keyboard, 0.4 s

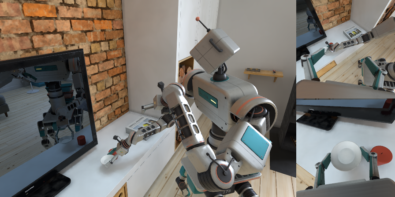R -308 904 1030, -74 68 -4, -4 1 100, 107. L 35 447 882, -25 67 70, 97 14 21, 144. Camera 994, -1 39 92, 100 2 0

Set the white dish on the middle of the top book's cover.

R> d36 r38 w77 e6 x10
